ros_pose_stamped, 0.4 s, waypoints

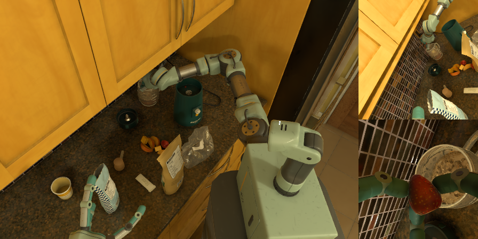R 431 -715 1088, 36 -68 -64, -39 52 -76, 24, tips 0 -19 131, 22 12 132, -15 7 131. L 480 40 1416, -25 -96 -7, -94 26 -20, 142, tips 0 82 147, 71 -41 147, -71 -41 147. Base. Camera 332 348 2105, -4 -62 -78, -100 5 1
right_pose: {position: {x: 0.4313, y: -0.7150, z: 1.0879}, orientation: {x: -0.262, y: 0.868, z: -0.415, w: 0.080}}
right_gripper: {position: 0.0242}
right_thumb: {thumb_x: 0.0000, thumb_y: -0.0186, thumb_z: 0.1306}
right_index: {index_x: 0.0225, index_y: 0.0120, index_z: 0.1320}
right_middle: {middle_x: -0.0148, middle_y: 0.0069, middle_z: 0.1306}
left_pose: {position: {x: 0.4803, y: 0.0396, z: 1.4155}, orientation: {x: 0.387, y: -0.621, z: 0.467, w: 0.497}}
left_gripper: {position: 0.1421}
left_thumb: {thumb_x: 0.0000, thumb_y: 0.0820, thumb_z: 0.1466}
left_index: {index_x: 0.0711, index_y: -0.0410, index_z: 0.1465}
left_middle: {middle_x: -0.0711, middle_y: -0.0410, middle_z: 0.1465}
base: {forward: 0.0000, left: 0.0000, turn_left: 0.000}

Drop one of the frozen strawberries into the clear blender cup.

right_pose: {position: {x: 0.4350, y: -0.7448, z: 1.0677}, orientation: {x: -0.235, y: 0.862, z: -0.444, w: 0.072}}
right_gripper: {position: 0.0097}
right_thumb: {thumb_x: 0.0000, thumb_y: -0.0162, thumb_z: 0.1292}
right_index: {index_x: 0.0185, index_y: 0.0084, index_z: 0.1301}
right_middle: {middle_x: -0.0118, middle_y: 0.0079, middle_z: 0.1296}
left_pose: {position: {x: 0.4802, y: 0.0395, z: 1.4155}, orientation: {x: 0.386, y: -0.621, z: 0.468, w: 0.497}}
base: {forward: -0.0001, left: 0.0000, turn_left: 0.000}
